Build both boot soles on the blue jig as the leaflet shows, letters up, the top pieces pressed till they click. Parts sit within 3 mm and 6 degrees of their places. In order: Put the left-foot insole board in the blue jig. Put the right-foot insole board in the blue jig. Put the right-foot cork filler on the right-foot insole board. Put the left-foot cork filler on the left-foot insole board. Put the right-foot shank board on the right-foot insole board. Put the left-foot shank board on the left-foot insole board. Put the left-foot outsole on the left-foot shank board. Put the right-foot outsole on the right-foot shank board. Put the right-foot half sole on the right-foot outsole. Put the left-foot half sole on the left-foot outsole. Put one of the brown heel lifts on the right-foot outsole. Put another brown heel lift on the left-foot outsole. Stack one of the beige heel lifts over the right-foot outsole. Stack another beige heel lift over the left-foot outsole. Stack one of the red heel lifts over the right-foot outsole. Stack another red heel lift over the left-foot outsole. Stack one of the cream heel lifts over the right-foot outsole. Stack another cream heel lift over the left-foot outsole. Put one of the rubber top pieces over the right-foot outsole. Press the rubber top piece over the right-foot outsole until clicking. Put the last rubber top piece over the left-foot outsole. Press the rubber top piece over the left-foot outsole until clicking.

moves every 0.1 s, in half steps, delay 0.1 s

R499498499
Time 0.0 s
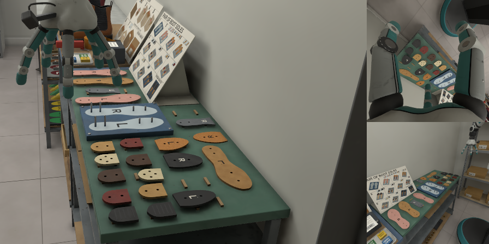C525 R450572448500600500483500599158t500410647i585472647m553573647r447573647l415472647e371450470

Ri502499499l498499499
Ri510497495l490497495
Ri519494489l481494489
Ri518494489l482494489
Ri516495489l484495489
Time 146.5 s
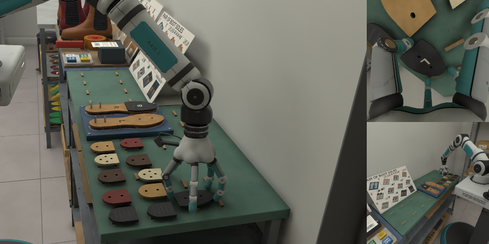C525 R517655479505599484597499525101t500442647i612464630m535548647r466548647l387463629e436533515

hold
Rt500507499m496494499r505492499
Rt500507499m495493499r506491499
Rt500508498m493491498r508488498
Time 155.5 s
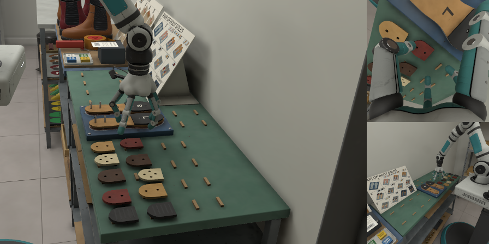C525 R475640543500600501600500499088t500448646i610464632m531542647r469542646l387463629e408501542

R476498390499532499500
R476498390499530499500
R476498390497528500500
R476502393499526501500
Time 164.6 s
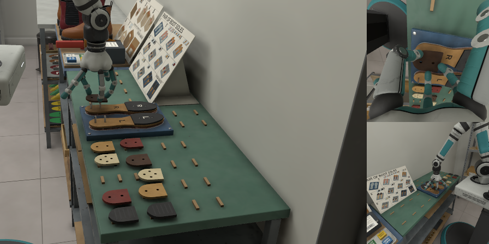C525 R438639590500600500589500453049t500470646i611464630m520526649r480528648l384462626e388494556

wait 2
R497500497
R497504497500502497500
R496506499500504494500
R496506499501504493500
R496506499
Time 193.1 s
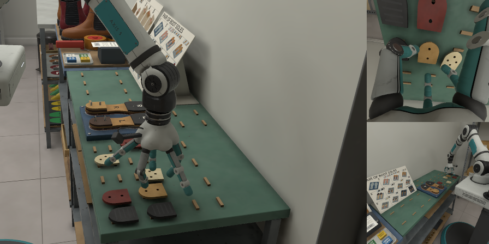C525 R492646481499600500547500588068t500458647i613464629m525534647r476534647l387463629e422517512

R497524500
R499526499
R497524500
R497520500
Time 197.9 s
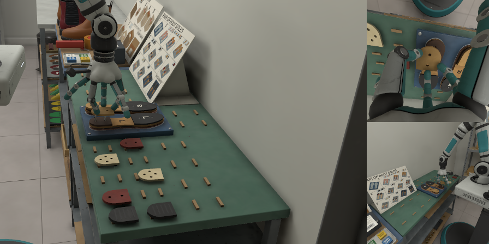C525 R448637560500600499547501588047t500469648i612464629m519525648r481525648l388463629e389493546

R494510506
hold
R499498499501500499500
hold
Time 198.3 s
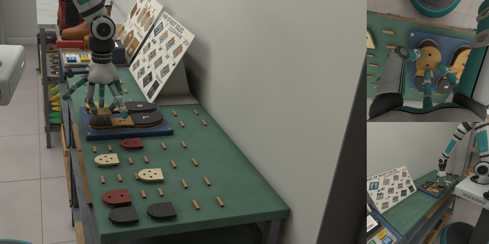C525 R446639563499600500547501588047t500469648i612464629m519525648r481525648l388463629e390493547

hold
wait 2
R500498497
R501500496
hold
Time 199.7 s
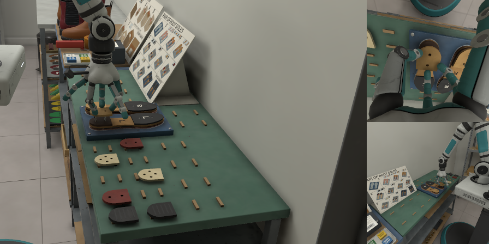C525 R446639563500600500547500588047t500469648i612464629m519525648r481525648l388463629e390493547

R499510499501498501500
R499508499
R499506499
R497506497
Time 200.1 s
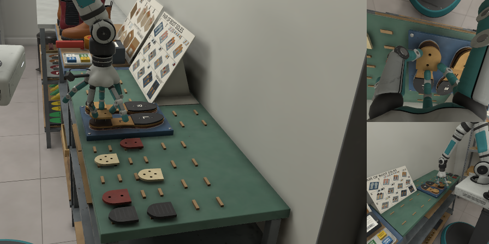C525 R446641563499600501546500589047t500469648i612464629m519525648r481525648l388463629e392494547

R497508497
R499510499
R499510499
R499510499
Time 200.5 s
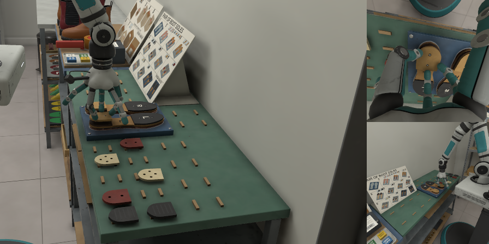C525 R446643563499600501546500589047t500469648i612464629m519525648r481525648l388463629e394495548

R500510497
R500508497
hold
hold
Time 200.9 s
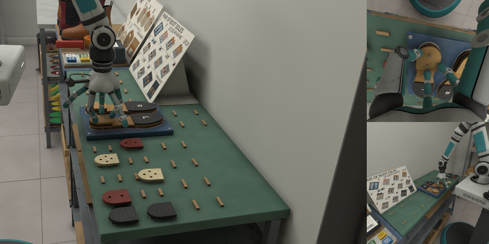C525 R446645563499600501546500589047t500469648i612464629m519525648r481525648l388463629e396496548

hold
Rt500502499m499499499r502499499
Rt500501500m499500500r501500500
Rt500499500m500501500r500501500
Rm501501500r499501500
Rt500498500m501501500
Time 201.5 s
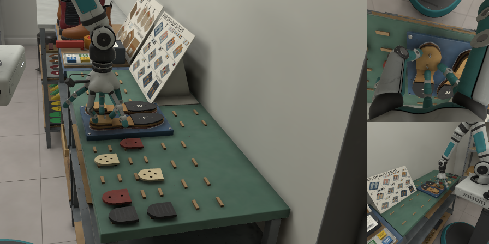C525 R446646563499600501546500589047t500468648i612464629m519525648r481525648l388463629e397496548

Rt500497499m502503499r498502499
Rt500495499i501500500m503504499r497504499l499500500
Rt500493499m504506499r496506499
Rr497506499
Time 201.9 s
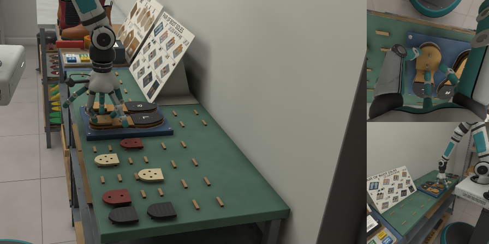C525 R446646563499600501546500589054t500464647i613464629m521528647r479528647l387463629e397496548

hold
Rr499502500
Rm500501499
hold
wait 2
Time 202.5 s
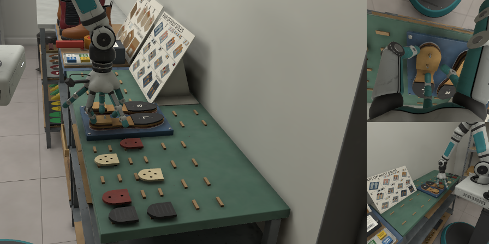C525 R446646563499600501546500589064t500460647i613464629m524532646r476533647l387463629e397496548

R499496499
R499490499
R500478497
R507470490
R524468476
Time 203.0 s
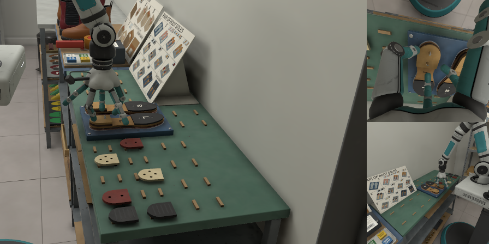C525 R447643563499600501546500589064t500460647i613464629m524533646r476533647l387463629e395495548

R543472461
R566482447499502499500
R577496438
R579508437
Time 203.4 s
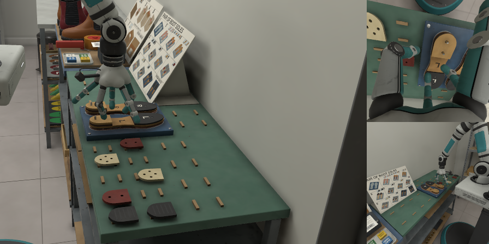C525 R458638554499600501546500589064t500460647i613464629m524533646r476533647l387463629e395495544

R570516443499502499500
R552526456
R534530471
R515526484
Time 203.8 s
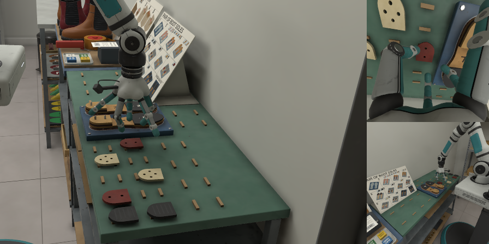C525 R470642544499600500547500588064t500460647i613464629m524533646r476533647l387463629e406500541

R504518493
R500508497
hold
hold
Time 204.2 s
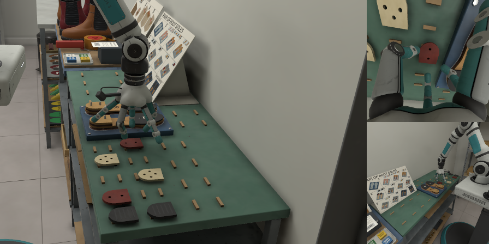C525 R473646542500600500547500588064t500460647i613464629m524533646r476533647l387463629e411503540

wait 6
R499506499
R499516499
R499524499
R499526499
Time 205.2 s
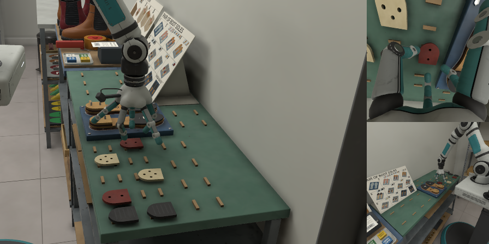C525 R473648542500600500547500588064t500460647i613464629m524533646r476533647l387463629e412503540

R497524497
R497520497
R499516499
R499510499
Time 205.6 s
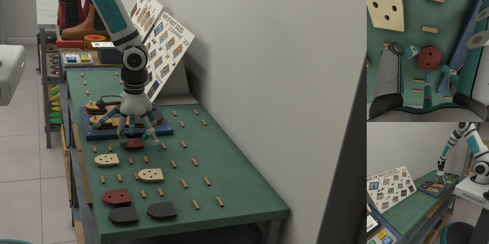C525 R473653542500600500547500588064t500460647i613464629m524533646r476533647l387463629e416506540

hold
hold
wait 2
Rt500512500i499500500m493491500r507491500l501500500
Rt500514500
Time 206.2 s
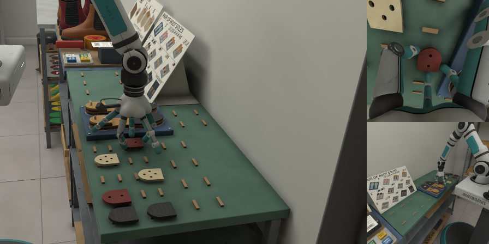C525 R473655542500600500547500588064t500460647i613464629m524533646r476533647l387463629e417507540

Ri499500500
Rt500508499m495493499r504494499
Rt500508499m494490499r505493499
Rt500511497m492487497r507491497
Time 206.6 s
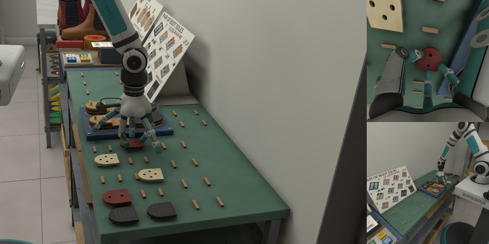C525 R473654542500600500547500588047t500471648i612464629m519527647r481526647l389464629e417507540

Rt500513496m490484496r508489496
Rt500515494m488482493r510487494
Rt500517491m487481490r511486492
hold
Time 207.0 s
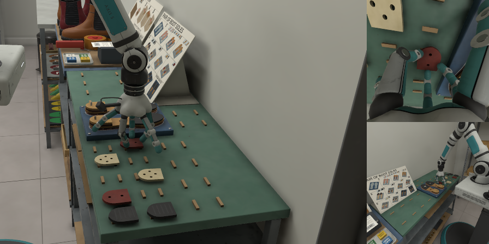C525 R473654542500600500547500588045t500471649i612464629m518525649r481525648l388463629e416506540

hold
Rt500505498m498497496r503499498
Rt500508497m498498496r505498497
R497502497t500511496m498498496r507497496
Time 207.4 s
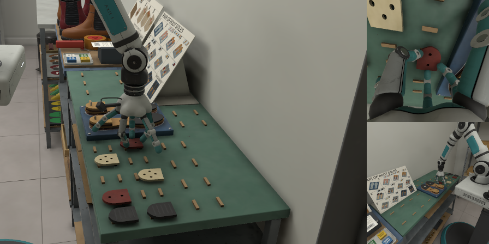C525 R473654542500600500547500588045t500470648i612464629m518525649r481524648l388463629e416507540

R496498499t500514495m496495495r508495495
R497494500t500516493m493492494r510492494
R499492499t500516492m490487493r510488493
R499488499
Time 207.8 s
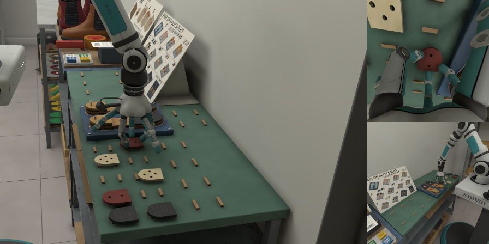C525 R473654542500600500547500588047t500473647i612464629m520528646r482528647l388463629e416506540

R499484499
R497478500
R496474501
R492462509
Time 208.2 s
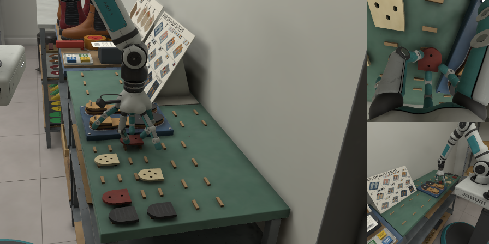C525 R473652542500600500547500588047t500472647i612464629m520528646r482527647l388463629e414505540

R486452517
R472450534
R458454551
R448464567
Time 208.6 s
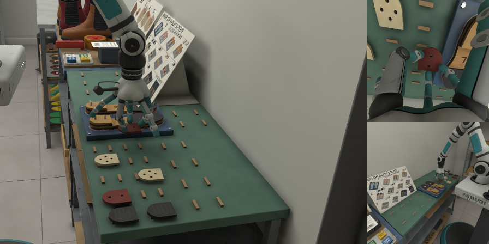C525 R469642546500600500547500588047t500472647i612464629m520528646r482527647l388463629e406500542

R443476576
R440486578
R439494580
R439498580
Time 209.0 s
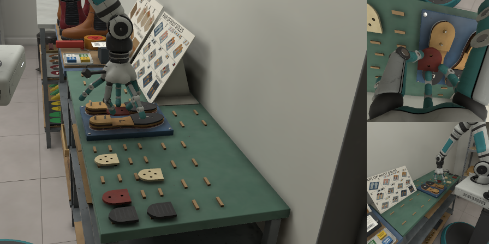C525 R458636562500600499547500588047t500472647i612464629m520528646r482527647l388463629e395495547

R440498578
R443498573
R448500564
R458504554
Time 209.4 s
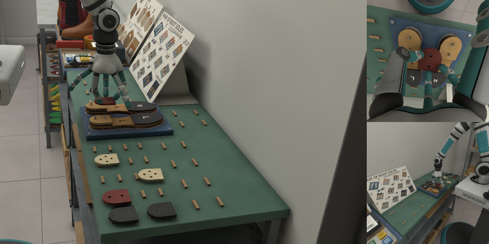C525 R446636579500600499547501588047t500472647i612464629m520528646r482527647l388463629e389493552

R468506541
R479510524
R489512511
hold
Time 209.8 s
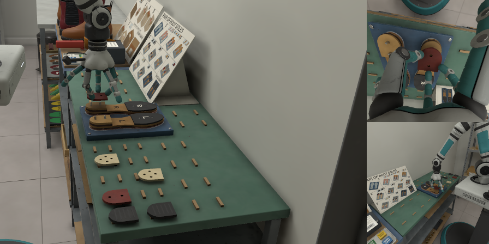C525 R439638589500600499547501588047t500472647i612464629m520528646r482527647l388463629e388494555

R497500500
R499498499
hold
hold
R500500497
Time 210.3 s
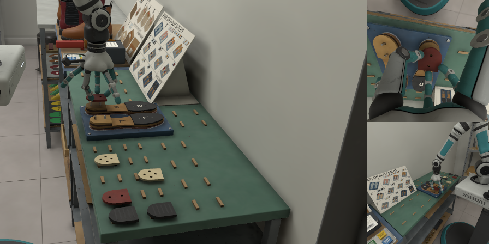C525 R438639590500600500547500588047t500472647i612464629m520528646r482527647l388463629e388494556

R499504496
R499506496500498497500
R497508494499498496500
R497508497
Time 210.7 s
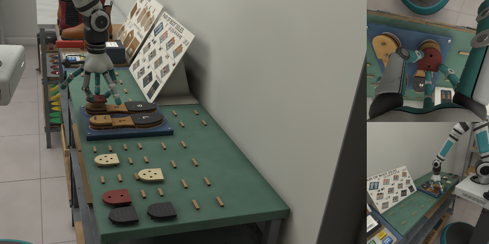C525 R438640589500600500547500588047t500472647i612464629m520528646r482527647l388463629e389494556

R497508497
R500506497
R500506497
R499506499
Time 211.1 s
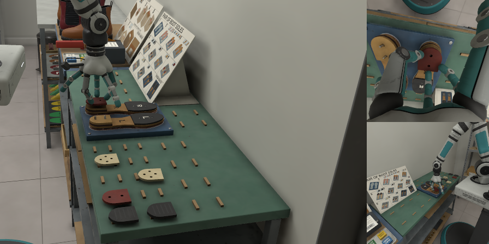C525 R438642589502600499546500589047t500472647i612464629m520528646r482527647l388463629e390495557

R499508499
R499508499
R499508499
hold
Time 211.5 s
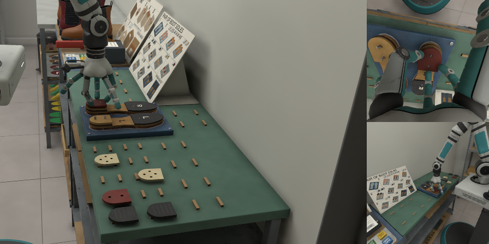C525 R438644589502600499546500589047t500472647i612464629m520528646r482527647l388463629e391495559

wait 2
Rt500501500m498497500r501498500
Rt500501500m500500501r501500500
Rt500499500m500501500r500501500
Rm501501500r499501500
Rt500498500m501502500r499502500
Rt500498500m502502500r498502500
Rt500494500m503504500r497504500
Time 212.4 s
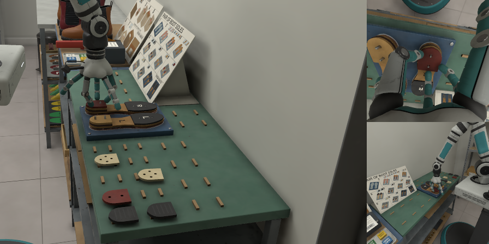C525 R438644589502600499546500589049t500472647i612464629m520528647r481528647l388463629e392496559

Rt500487500i501500500m505507500r495506500l499500500
Rt500485500m507509500r493508500
Rt500487500m508510500r493508500
Rm505506500
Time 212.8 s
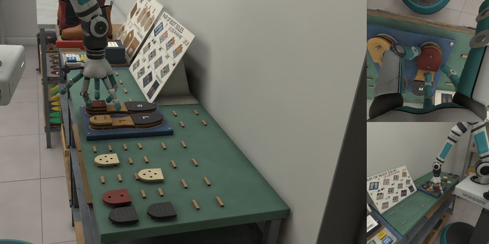C525 R438645589502600499546500589066t500460647i613464629m525535647r477534647l387463629e392496559

Rr498502500
Rm500499500
Rm499499500
Rm498498500
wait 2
R500494497
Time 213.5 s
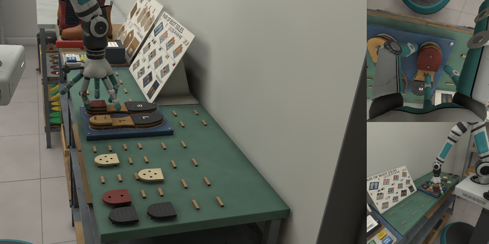C525 R438645589502600499546500589079t500453647i613464629m528539647r472538647l387463629e392496559

R499486496
R499478496
R503472483
R510470465
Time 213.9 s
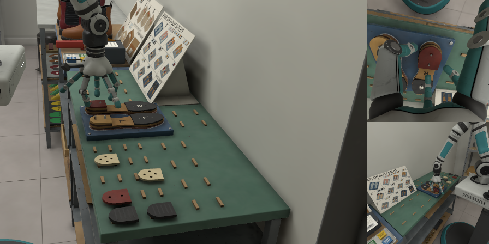C525 R438642589502600499546500589079t500453647i613464629m528539647r472538647l387463629e390495558

R514474440
R519482421
R524490406
R526496399
